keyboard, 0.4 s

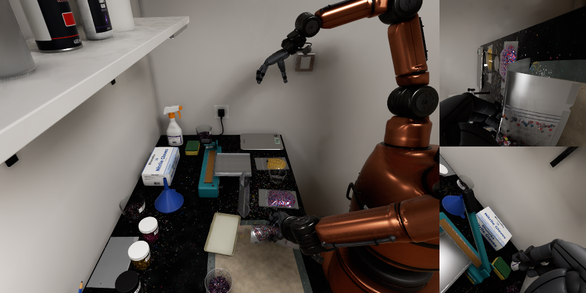R 189 303 932, 0 100 0, -100 0 5, 81, tips 13 -10 103, 18 89 104, 3 90 105, -11 90 102. L 146 656 518, -49 85 20, -32 4 -94, 36, tips 13 -15 105, 18 -63 106, 4 -64 105, -11 -59 103. Camera 717, -2 54 84, 100 3 0

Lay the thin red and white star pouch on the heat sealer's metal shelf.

L> d1 r4 x3 middle 0 1 0 ring 0 1 -1
